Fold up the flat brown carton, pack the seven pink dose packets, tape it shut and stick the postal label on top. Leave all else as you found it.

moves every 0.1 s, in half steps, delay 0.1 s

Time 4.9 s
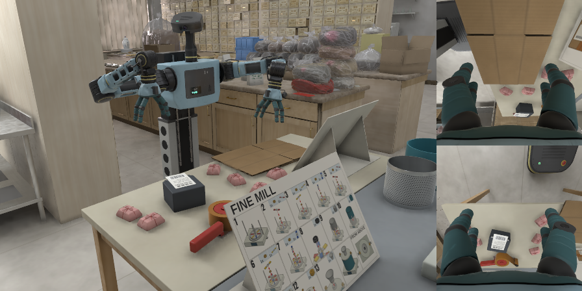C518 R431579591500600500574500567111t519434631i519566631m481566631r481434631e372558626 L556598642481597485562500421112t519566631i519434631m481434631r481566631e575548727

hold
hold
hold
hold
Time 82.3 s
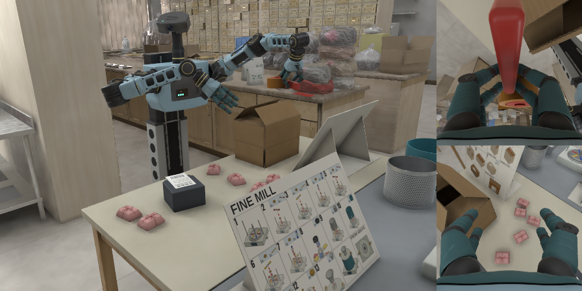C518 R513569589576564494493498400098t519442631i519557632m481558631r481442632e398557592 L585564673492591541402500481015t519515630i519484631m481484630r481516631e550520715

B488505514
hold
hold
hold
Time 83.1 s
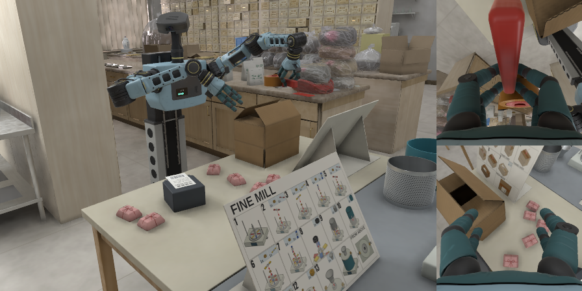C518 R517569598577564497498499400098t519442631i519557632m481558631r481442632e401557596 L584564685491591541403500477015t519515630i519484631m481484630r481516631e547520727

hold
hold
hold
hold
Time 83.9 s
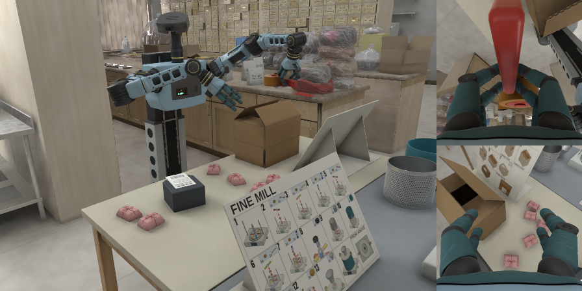C518 R517569598577564497498499400098t519442631i519557632m481558631r481442632e401557596 L584564685491591541403500477015t519515630i519484631m481484630r481516631e547520727

R576502589501500489500 L496496501
R589502603500500487500 L496492501
R596502612499500485500 L492480494497498499500t500475488i500540471r500460471
R600502617501500485500 L487462485494498494500
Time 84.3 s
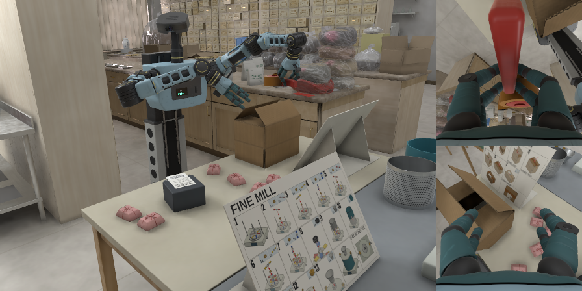C518 R527570609579561497497499400098t519442631i519557632m481558631r481442632e411557596 L584564685491591541403500477015t519515630i519484631m481484630r481516631e547520727

R600502617501500485500 L475432470488494489500
R600502617501500483500 L466406454482492483500
R600502617499500484500 L455384441474490479500
R597504615499500484500 L448374431469488477500
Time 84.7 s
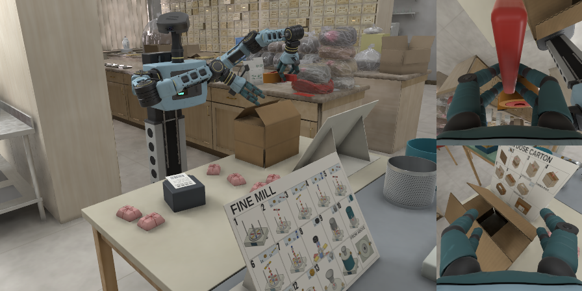C518 R544570627584555497497500400098t519442631i519557632m481558631r481442632e429558599 L582555680495594535403504474015t519515630i519484630m481484630r481516631e544516726

R590510607499500485500 L443372422464486474500
R580520596500500487500 L438376415461484473500
R559538571501500489500 L434382408457484472500
R539554548 L430386403455484471500e436464471
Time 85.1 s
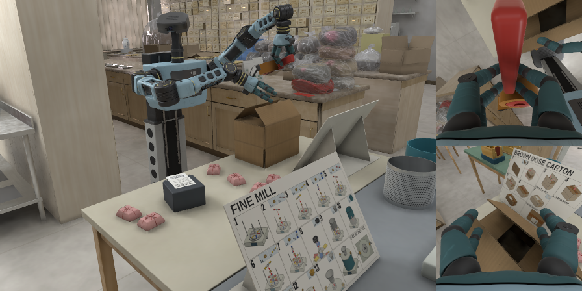C518 R560572644587549497497499400098t519442631i519557632m481558631r481442632e446560608 L574536668507599516407512466015t519515630i519484630m481485630r481516631e536509722

R520568527 L429390399452484470500e434466473
R506572513 L426394398450482470500e434472473
R500570506 L425402394446482471500e435478475
R500562500 L426412390443482473500e438484478
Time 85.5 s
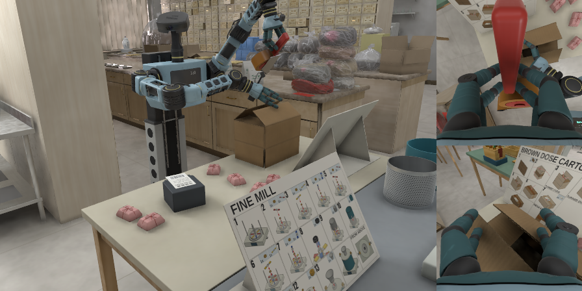C518 R565581650589546497497500400098t519442631i519557632m481559631r481442631e451565613 L564518651523597491413517453015t519515630i519484630m481485630r481516631e526503718

R499552498 L424422384438482472500e448488488
R499542498500500500500r500500499 L423434380436482473500e454490494
R499530498 L422448378432484474500e459488503
Rr500499499 L421466376431486475500e466490505
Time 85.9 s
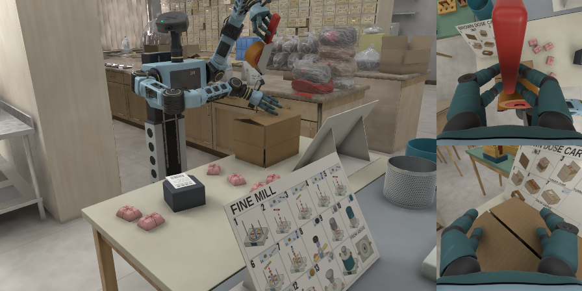C518 R565588650589545497497500400098t519442631i519557632m481558631r481443631e451570613 L552505632540584464421512440015t519515630i519484630m481485630r481516631e517500716

L425496382434488478500e477494508
L430530390439490480500e491498505
Rr500498500 L434570408450494483500e505504503
L436602426461498483500e505504496
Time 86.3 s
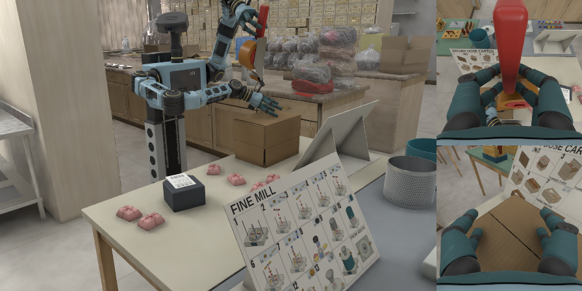C518 R565590650589545497497500400098t519442631i519557632m481558631r481443631e451571613 L541502613555560442428499431015t519516630i519484630m481485630r481516631e512498716

L430618447478502484500e490504489
L425622466492502484500e484508476
Rr500498500 L420620482505502484500i500539473e479512467
L419620491513502483500e470516459
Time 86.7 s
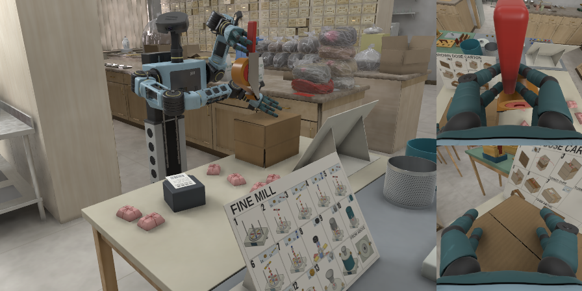C518 R565590650589545497497500400098t519442631i519557632m481558631r481442631e451571613 L530518602561544434428495431015t519516630i519484630m481485630r481516631e511498714

L425620495515502482500e475522456
L434622499516502484500e479530450
L450626502515500487500e487534449
L463624504513500487500e500540449
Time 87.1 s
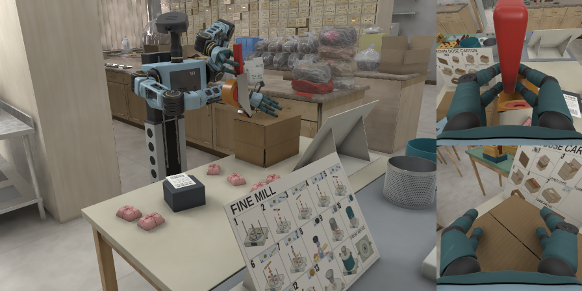C518 R565590650589545497497500400098t519442631i519557632m481557631r481442631e451571613 L517538601564543437428507431015t519516630i519484630m481485630r481516631e507501707

L473612507511500490500e501540453
L481594506508500493500e508538460
Rr500498499 L487560506505500496500e508528474
Rm500501501 Le508516485
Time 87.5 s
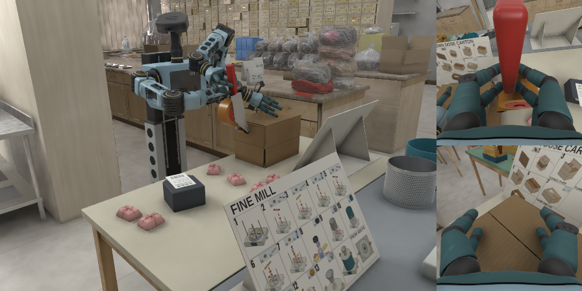C518 R565590650589545497497500400098t519442631i519557632m481557631r481442631e451571613 L512557601567543440429516432015t519516630i519484630m481485630r481516631e506507700

hold
hold
Rm500502500
hold
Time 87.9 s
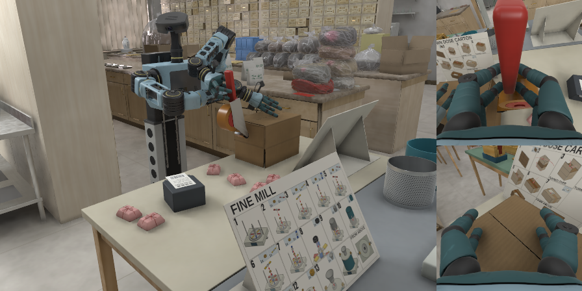C518 R565590650589545497497500400098t519442631i519557632m481558632r481442631e451571613 L511561601568543440429518432015t519516630i519484630m481485630r481516631e507509698

L501498502497500499500
Rm500502499 L503498503499500498500
L509496510504500492500
Rr500497500 L518496517509502489500
Rm500502499 L525494525512502485500
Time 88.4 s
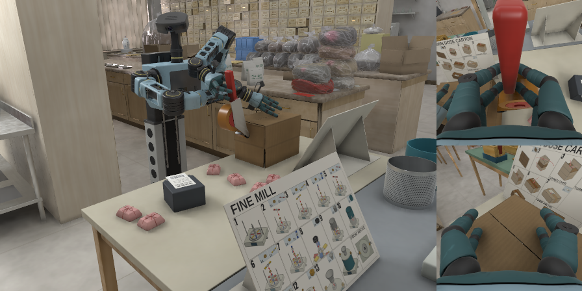C518 R565590650589545497497500400098t519442631i519557632m481558632r481442631e451571613 L512561602569542440429520432015t519516630i519484630m481485630r481516631e507509698

L528490527513502483500
L525480523514500485500
L521472518511500488500
Rm500503499r500498499 L515462514508498491500t499477488i500541471r500457470
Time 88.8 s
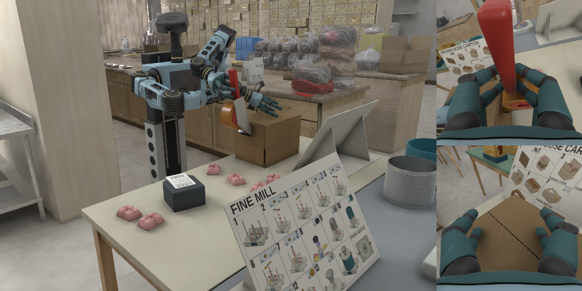C518 R565590650589545498497500400098t519442631i519557632m481557631r481441631e450571613 L516559605571540442430529435015t519514630i519483631m481487630r481518631e508507700

L510456511
Rr500499499 L510452511501500497500
Rm500504499 L510452511496500501500
L514454516487500511500
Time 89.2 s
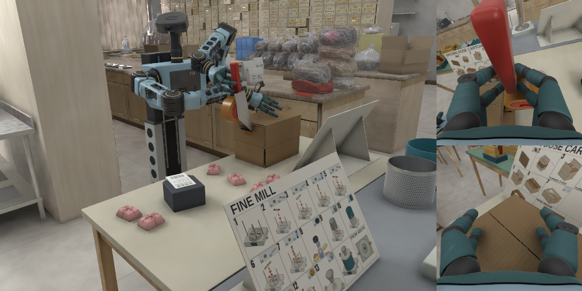C518 R565590650589545498497500400098t519442631i519557632m481557631r481441631e451571613 L517553606571540442430528434015t519514630i519482631m481487630r481518631e509505703

Rr500499500 L520458521479500520500
Rr500499500 L526462527473500528500
L532464532468500532500t499477489i501542470
Rr500499500 L540470539469500533500
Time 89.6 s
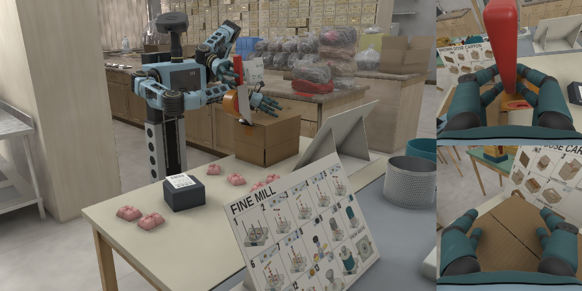C518 R565590650589545498497500400098t519442631i519557632m481558631r481442631e450571613 L520547609566541437428511432015t518515630i519484630m481486630r481517630e514503709

L547472546470500531500t500475488i501540472
L551476553472500530500e562496579
L554480556473500528500e559502582
L555486558473500528500
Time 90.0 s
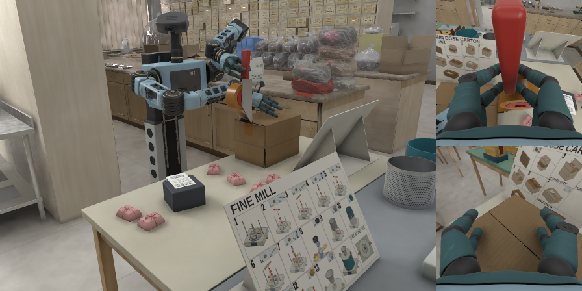C518 R565590650589545498498500400098t519442631i519557632m481558631r481442631e450571613 L527542615559541430428487432015t518516631i519485630m481485630r481517630e525501720

L555492558473500528500
Rm500503500 L556498555475498527500
L556504553477498525500
R499508498 L550512549480498521500
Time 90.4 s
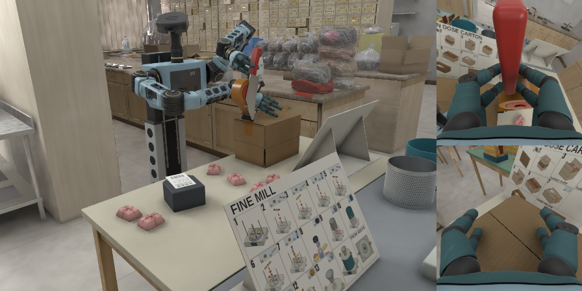C518 R565590650589545498498500400098t519442631i519557632m481559631r481442631e450571613 L536541624552539424431467435015t518516631i519485630m481485630r481516630e535504734

R499506498 L544516544483500518500e542534562
R494500502 L538520540487500513500e532530553
R484492508 L535518535
R460484519m500502500 L530514534496500506500
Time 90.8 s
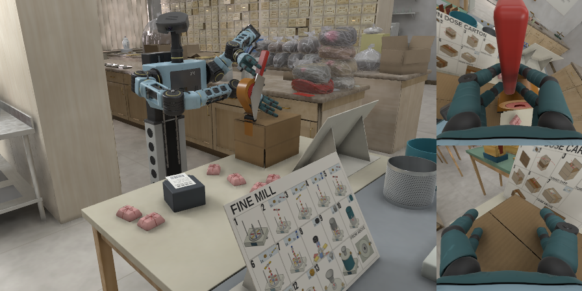C518 R565590651589545498498500400098t519442631i519557632m481559631r481443631e450571613 L544544631549537421435455439015t518516631i519485630m481485630r481516630e542509744

R434480530r500497500e476492478 L528510533e525534538
R408482541m500499500r500499500 L528508535497500503500e530542539
R397492547m500497500r500501500 L530506534e528544539
R405508544 L535506535499500503500e522540541
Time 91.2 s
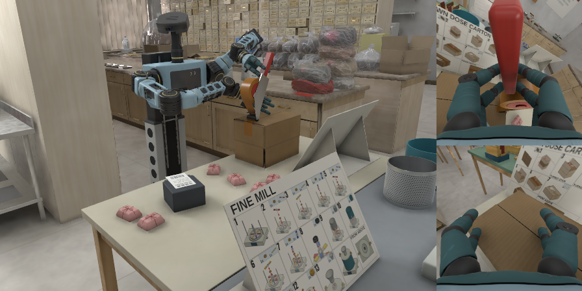C518 R555587656589545498497500400098t519442631i519558632m481560631r481440631e447570610 L549546636548536420436452440015t518516631i519484630m481486630r481517630e546514751

R423520536501500502500 L535506535499498503500e516534541
R449526523 L537506536499500503500e513534544
R470526512 L538506538499500503500e513542546
R487520504 L541506541499500503500e516554547
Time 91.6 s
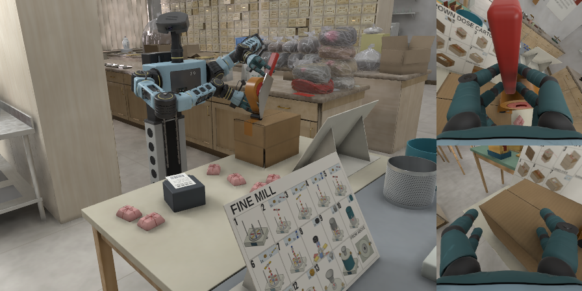C518 R544590661589545498498500400098t519442631i519558632m481558631r481442631e442573608 L555546642547536419437449441015t518515630i519484630m481486630r481517631e550521759

R492520501 L544508542499500503500e513556551
L546508544498500501500e507554553
L546508544498498501500
L546508544499498503500
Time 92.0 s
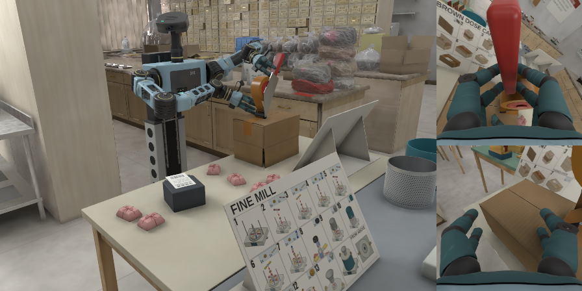C518 R543590662590544497499497400098t519442631i519558632m481559631r481442631e442573608 L562547649546535419438447442015t518515630i519484630m481486630r481517631e552529767

L546508544499500503500
L548508543499500503500
R498516494509502503500 L548506543498500501500
L549506545498498501500
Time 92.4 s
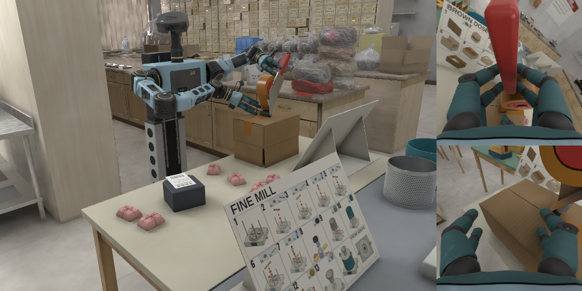C518 R543590662590544497499496400098t519442631i519558632m481558631r481442631e442573608 L570548656545534418440444443015t519515630i519484631m481486630r481517630e551538776

L549506545498500501500
L549508545499500503500
L548506543
Rm500499501 L548506543501498502500
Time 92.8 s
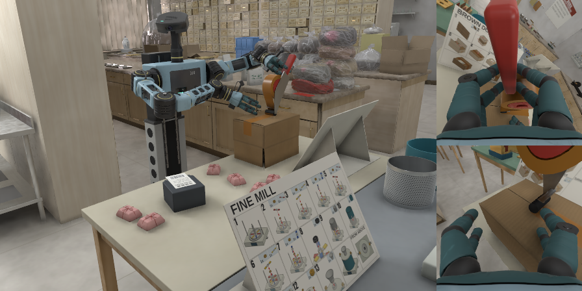C518 R543590662590544497499496400098t519442631i519558632m481558631r481442631e442573608 L578549664544533417441441445015t519515630i519484631m481486630r481517631e549547783

L548506543501498502500
L548508543499500503500
L549508545498500501500
L549508545498500501500
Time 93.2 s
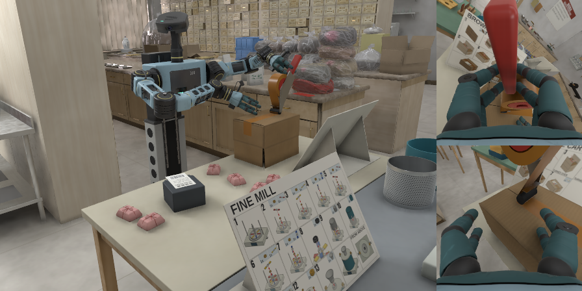C518 R543590662590544497499496400098t519442631i519558632m481558631r481442631e442573608 L585550671544533416443438446015t519515630i519484631m481486630r481517630e546554788

L549506545498498501500
L550506543499500503500
L550506544499500503500
L551504546496500506500
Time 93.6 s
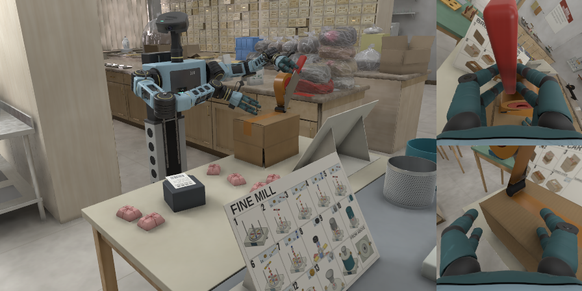C518 R543590662590544497499496400098t519442631i519558632m481558631r481442631e442573608 L593551679543532415444435448015t519515630i519484631m481486630r481517630e543559791

L555504551492498509500
L557506553487498513500e485532511
L558510555482500516500
L552522548479500520500
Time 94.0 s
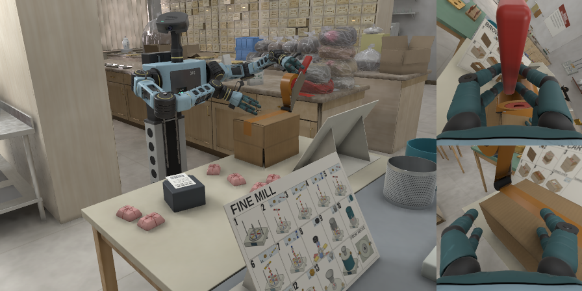C518 R543590662590544497499496400098t519442631i519558632m481559631r481442631e442573608 L602553687541530414449430451015t518516631i519485630m481485630r481516630e541563793

L543538541478500522500
L531554530478498522500e481524513
L519558519477498525500e483516512
L504552505473498528500e485510511
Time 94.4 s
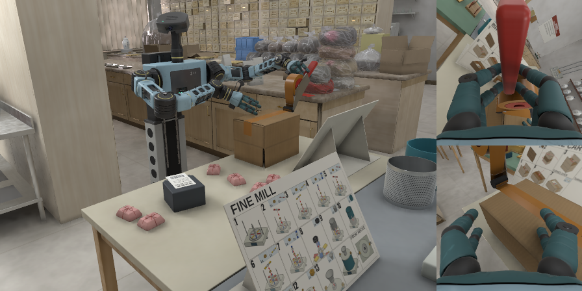C518 R543590662590544497499496400098t519442631i519558632m481559631r481442631e442573607 L609559694538524411457419460015t518516631i519485630m481485630r481516630e539568795

Rm500498501 L492540494472498530500e488508508
L488532489473500528500e491508505
L485528488480500521500e491510505
L489532491485500513500e493504504
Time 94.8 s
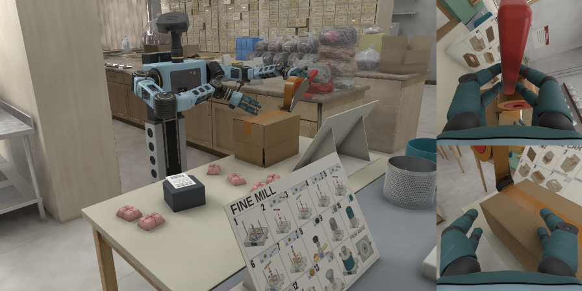C518 R543590662590544497499496400098t519442631i519558632m481560631r481442631e442573607 L609566693536517408470409472015t518516631i519485630m481484630r481515630e536570797

Rm500495501 L489538491e495502504
Rm500491502 L491546490e497498503
Rm500488503 L493550492499502504500e500500500
Rm500484504 L500550500
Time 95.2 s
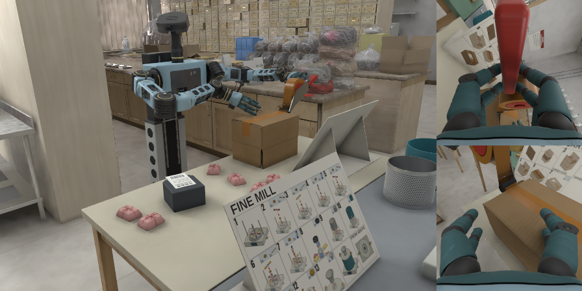C518 R542591662589545496498496400098t519442631i519558632m481568628r481442631e442573607 L609571693536513408474406477015t518516631i519485630m481485630r481517631e535570797

R501510497m500481505 L509546508t500474487m500538474e500500500
Rm500478506 L525534523e504492499
Rm500475506 L542516537507502496500e509482497
Rm500474506 L557490553511502490500t499477489i500541471
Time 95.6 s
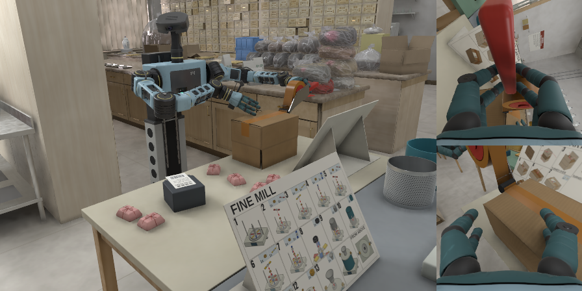C518 R542591661589545496497496400098t519442631i519558632m481568628r481442631e442573607 L611578696535514407476406477015t519515631i519484630m481485630r481516630e535570797

Rm500474506 L567458564513500487500t500474487i500539473m500540472r500460471
Rm500473506 L569436570514500485500
Rm500471506 L566420567517500482500
Rm500471506 L557420559517500482500
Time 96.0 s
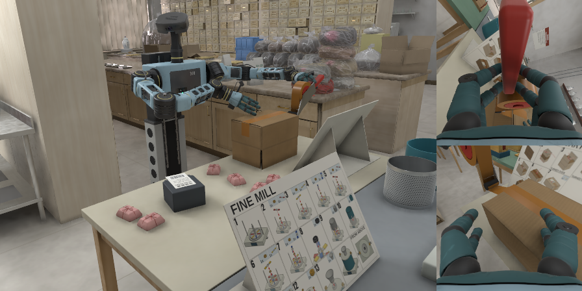C518 R542591661589545495497496400098t519442631i519558632m481564629r481442631e442573607 L622572706535518408469410470015t518516631i519485630m481484630r481515630e537567796

Rm500471505 L547428546514500485500
Rm500470505 L531450530510498491500
Rm500470504 L516472516
Rm500469504
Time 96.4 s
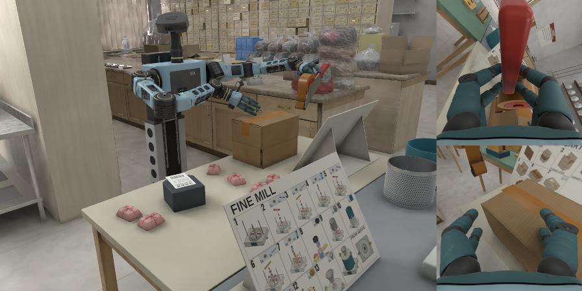C518 R542591661589545495497496400098t519442631i519558632m481562630r481442631e442573607 L630562713537523410461416463015t518516631i519485630m481484630r481515630e541562794

Rm500470503
hold
hold
Rm500470503 L498498501496500501500
L497498497
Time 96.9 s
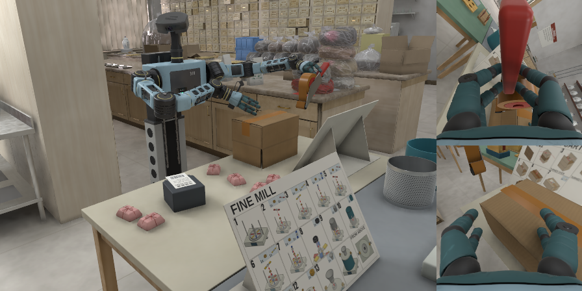C518 R542590661589545495497495400098t519442631i519558632m481559631r481442631e442573608 L630561713538523410461416462015t518516631i519485630m481484630r481515630e541562794

L482502483496502501500
L465506465
L449508447498504501500
L439510438
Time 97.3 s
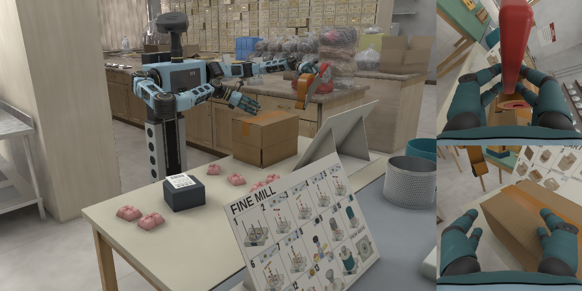C518 R542590661589545495497495400098t519442631i519558632m481558631r481442631e442573608 L627562710537522410461416463015t518516631i519485630m481484630r481515630e540562794

L434510433499504503500
L434510433497504503500e490510508
L434512435494504506500e493510504
Rm500471502 L440510440489504510500
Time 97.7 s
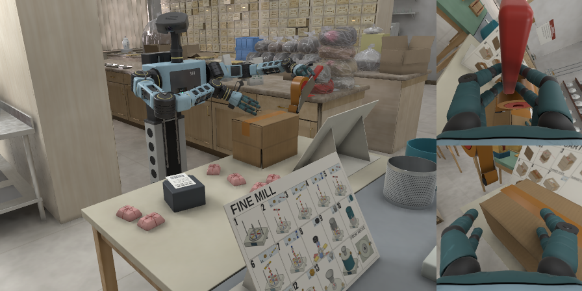C518 R542590661589545495497495400098t519442631i519558632m481558631r481442631e442573608 L617564699536522409460416464015t518516631i519485630m481484630r481515630e538563796

L447510448483504518500
L457512459477502526500
L468516473477502526500
L480520483480500523500
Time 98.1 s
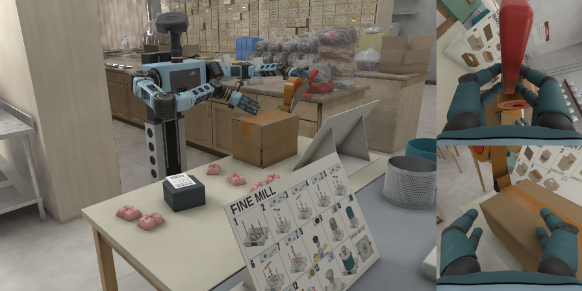C518 R542590661589545495497495400098t519442631i519558632m481557631r481442631e442573608 L608566691532518407468410472015t518516631i519485630m481484630r481515630e538564797

L485530488486502515500
L487540485491502511500t501472486i499537475
Rm500474503 L484550484t501470483i500537474m500539474r500461473
L487554485
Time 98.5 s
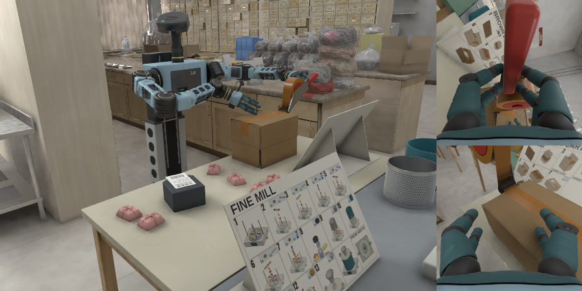C518 R542590662589545495497495400098t519442631i519558632m481555631r481442631e442573608 L608569691532512406475406479015t518517631i519486630m481485630r481516631e537566797

Rm500476503 L496552495e503502497
L508548504
Rm500478502 L525536519
L540518533505502496500e511484494
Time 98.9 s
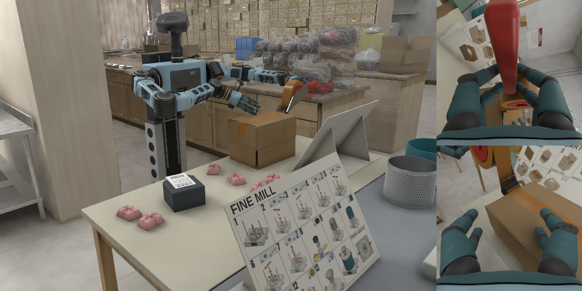C518 R542590662589545495497495400098t519442631i519558632m481555632r481442631e442573607 L609576692532512406477405480015t519514629i519483630m481486630r481517631e537567797

Rm500479502 L561492550510502491500e513474494
Rm500481502 L573464562512500485500
Rm500483502 L575438568515500482500t500473485m500540472r500463474
Rm500484502 L571420567518500479500
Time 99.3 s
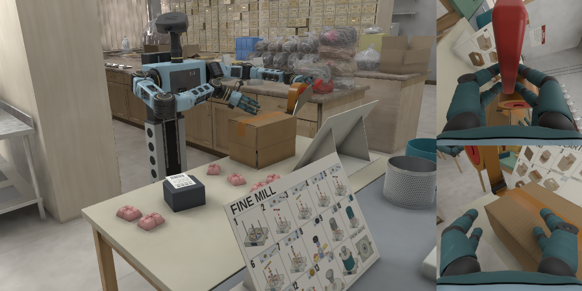C518 R542590661589545495497496400098t519442631i519558632m481553632r481442631e442573607 L618575699531515406472407476015t519515630i519484630m481483630r481514630e538564796

Rm500484502 L561418558520500479500
Rm500485502 L549428547517498482500
Rm500485502 L533452529511498488500
Rm500485502
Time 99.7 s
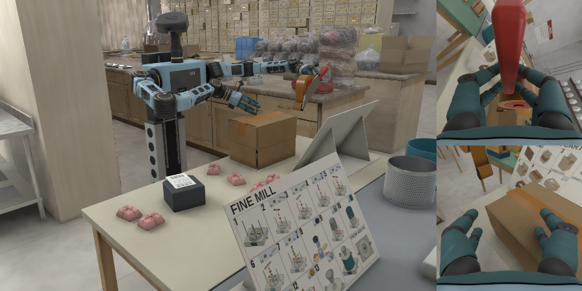C518 R542590661589545495497496400098t519442631i519558632m481555632r481442631e442573608 L628563709533522408461414466015t518515630i519484630m481483630r481514630e541560793

Rm500486503 L506488504
hold
Rm500486503
Rm500486502
hold
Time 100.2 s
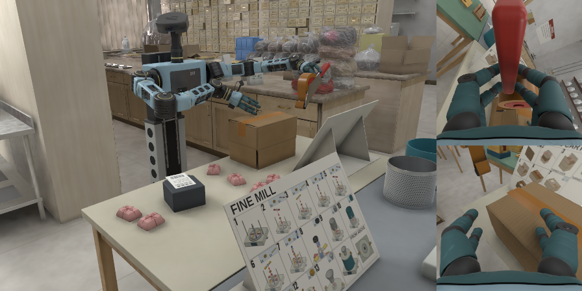C518 R542590662589545496497496400098t519442631i519558632m481557632r481442631e442573608 L629561710534522409459416464015t518515630i519484630m481483630r481515630e542559793

Rm500486502
L501498496
Rm500487502
L501498496
hold
Rm500488502
